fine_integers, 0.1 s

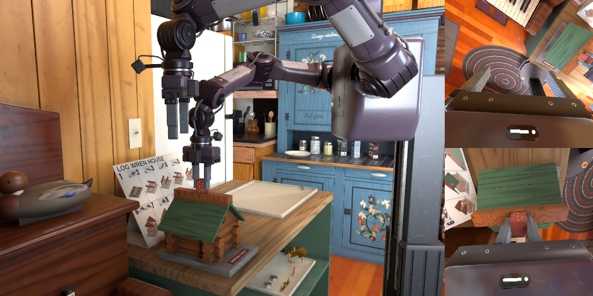R 544 31 226, 0 0 -100, -91 42 -1, 27. L 553 308 421, 0 0 -100, 0 -100 0, 110. Base. Camera 384 1102 499, 9 -99 -14, -100 -9 -1
54439,3143,22584,-16912,26462,-85,2700,55287,30828,42118,31409,-6,-22,11000,0,0,0

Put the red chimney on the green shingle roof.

54420,3176,22500,-16922,26469,-83,4000,55314,30822,42110,31419,-4,-26,11000,-7,-13,-1
